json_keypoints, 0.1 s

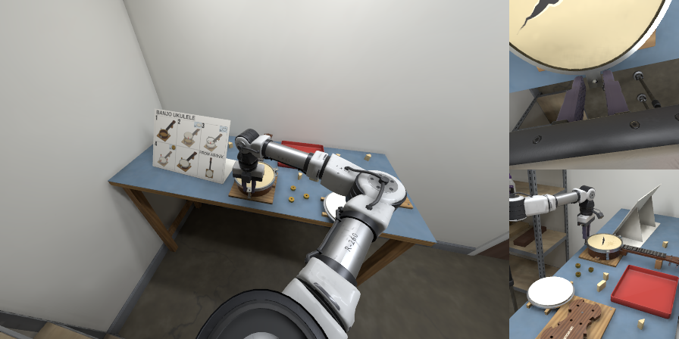R 717 73 84, -1 0 -100, -13 -99 0, 24. Base. Camera 254 8 599, 75 7 -66, 9 -100 0
{"arm": {"points": [717.5, 73.3, 203.7, 719.6, 95.4, 83.7, 714.0, 51.3, 83.7]}, "base": [0.0, 0.0, 0.000]}

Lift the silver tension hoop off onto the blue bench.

{"arm": {"points": [721.0, 72.5, 196.1, 721.7, 82.8, 76.1, 719.1, 62.5, 76.1]}, "base": [-0.1, -0.1, 0.000]}
